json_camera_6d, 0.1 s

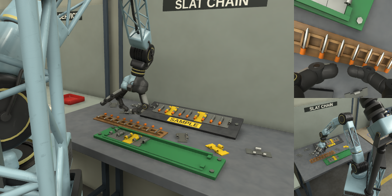R -79 62 1022, -21 93 31, -94 -29 21, 16, tips 0 -21 158, 30 125 157, 0 18 160, -30 125 157. Camera 394, 2 -96 -26
{"arm": {"position": [-0.079, 0.062, 1.022], "rotation": [-0.279, 0.243, -0.929, -0.936, -0.286, 0.207], "gripper": 0.016, "thumb": [0.000, -0.021, 0.158], "index": [0.030, 0.125, 0.157], "middle": [0.000, 0.018, 0.160], "ring": [-0.030, 0.125, 0.157]}}

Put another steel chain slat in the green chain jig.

{"arm": {"position": [-0.099, 0.047, 1.078], "rotation": [-0.182, 0.263, -0.947, -0.959, -0.261, 0.112], "gripper": 0.016, "thumb": [0.000, -0.021, 0.158], "index": [0.030, 0.124, 0.157], "middle": [0.000, 0.018, 0.160], "ring": [-0.030, 0.124, 0.157]}}
